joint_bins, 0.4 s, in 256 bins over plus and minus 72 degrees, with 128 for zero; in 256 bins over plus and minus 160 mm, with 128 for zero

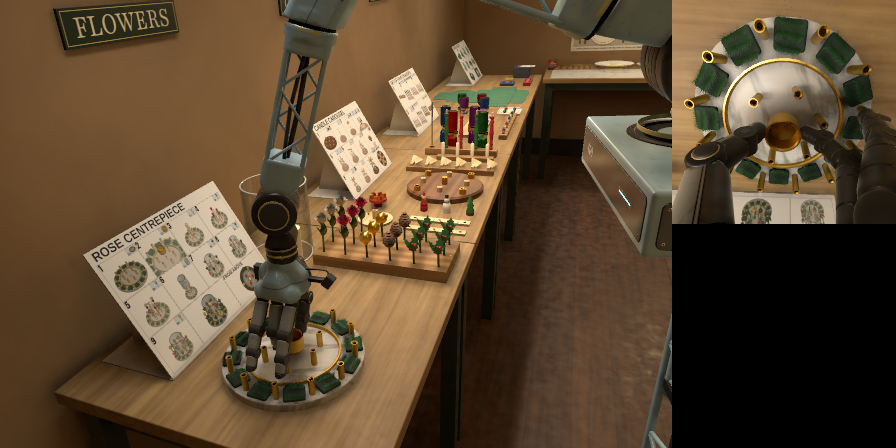R joints 3 62 4 102 -14 17 -67, 697 2 67, 1 0 -100, 19 98 0, 43, tips 0 -36 176, 30 103 173, 0 31 178, -30 106 171. Torso joints 732. Camera 377 817 692, 23 -88 -41, -97 -22 -7

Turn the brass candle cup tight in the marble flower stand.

117 128 115 127 169 129 175 44 128 128 128 128 125 130 128 128 128 128 124 130 127
